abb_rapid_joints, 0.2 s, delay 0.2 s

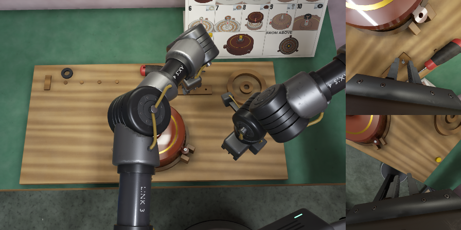R joints 124 11 -98 129 -67 25 3, 360 -65 179, -1 0 -100, 47 -88 -1, 21. L joints 102 -12 -122 52 -69 30 81, 617 2 53, 0 0 -100, 97 26 0, 23. Torso joints 696. Base. Camera 143 167 1088, 35 -10 -93, -27 -96 0
T_ROB_R: MoveAbsJ [123.8,10.6,-98.3,128.8,-66.5,24.7,3.0], vmax, fine, tool0;
T_ROB_R: g_MoveTo 21.0;
T_ROB_L: MoveAbsJ [102.4,-11.8,-121.8,52.2,-69.1,30.1,81.2], vmax, fine, tool0;
T_ROB_L: g_MoveTo 23.2;
Set_torso [696.1];
Set_base [0.0,0.0,0.0];

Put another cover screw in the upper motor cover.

T_ROB_L: MoveAbsJ [101.8,-11.8,-121.9,52.0,-68.7,29.6,81.2], vmax, fine, tool0;
Set_base [0.2,0.0,0.0];
